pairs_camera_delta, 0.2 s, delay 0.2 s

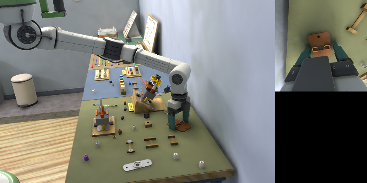R 184 142 1132, 6 91 40, -76 30 -57, 78. Base. Camera 608, -6 -91 -40

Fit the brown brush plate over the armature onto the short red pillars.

position x=+0 y=+0 z=+0 rotation rx=+0.0 ry=+0.0 rz=-0.1 grip=-40 | base forward=+0 left=+0 turn_left=+0.0
